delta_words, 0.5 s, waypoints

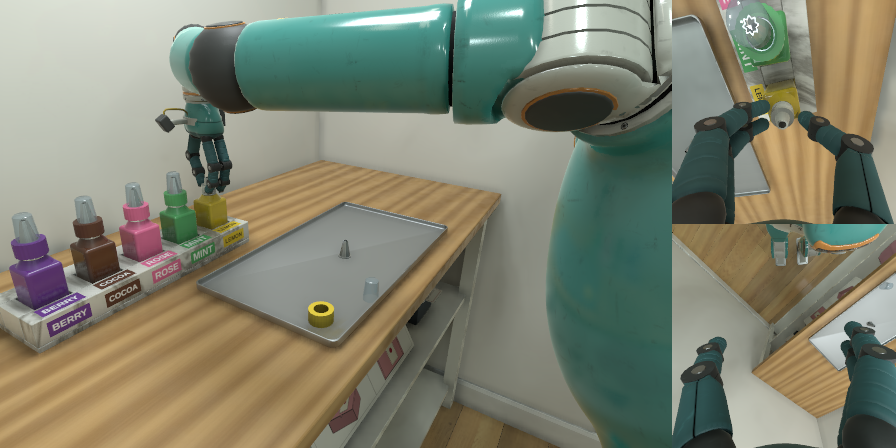R 414 9 703, 0 100 0, -95 0 -31, 126, tips 0 -75 146, 12 74 147, -12 74 147. L -235 242 760, -1 100 0, -71 0 71, 31, tips 0 25 145, 12 -23 146, -12 -24 147. Base. Camera 1170, 1 39 92, 100 -3 0

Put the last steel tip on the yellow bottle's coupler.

R left 1 near 1 tipaway 0 L right 20 up 35 near 5 cw 1t500500500i500500500m500500500 B500500500
